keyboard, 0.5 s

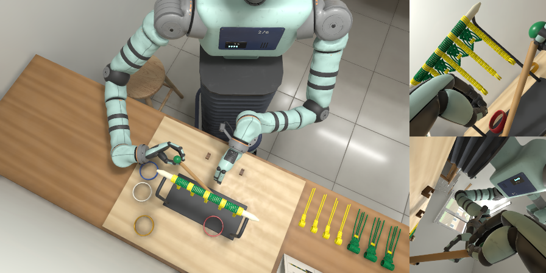R -83 962 218, 81 5 -59, 57 -31 76, 3, tips 13 33 102, 18 48 104, 4 50 103. L 44 957 159, -24 83 -50, 39 56 73, 0, tips 14 -37 102, 17 -45 103, 4 -44 103. Base. Camera 1895, 0 95 30, 100 0 0

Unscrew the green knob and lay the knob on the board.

R> a2 f1 w1 k6 j3 z9 thumb -1 -9 3 index 0 5 2 middle 0 2 2
